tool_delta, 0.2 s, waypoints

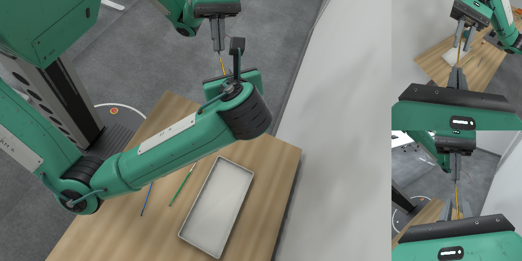R 99 429 395, -1 52 85, 95 -26 16, 24. L 88 426 486, 13 62 -78, -99 0 -17, 3. Camera 754, 6 87 49, 100 -7 0

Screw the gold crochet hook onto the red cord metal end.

R482500489500552500500 L500500500501500499498
